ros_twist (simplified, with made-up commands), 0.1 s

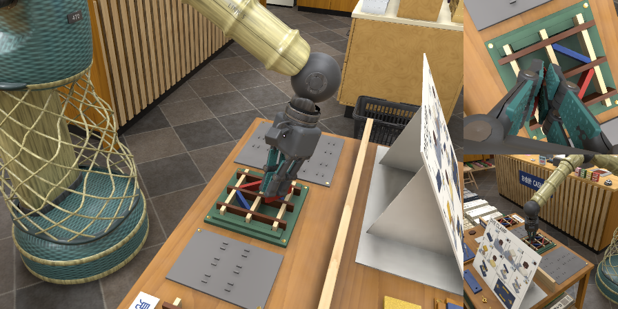R 935 -345 69, -18 -22 -96, -76 65 -1, 7. Camera 1062 -937 575, -28 76 -58, 93 36 2

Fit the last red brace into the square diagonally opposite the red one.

twist: {linear: {x: -0.023, y: -0.071, z: -0.002}, angular: {x: 0.03, y: -0.04, z: -0.27}}
gripper: {position: 0.000}
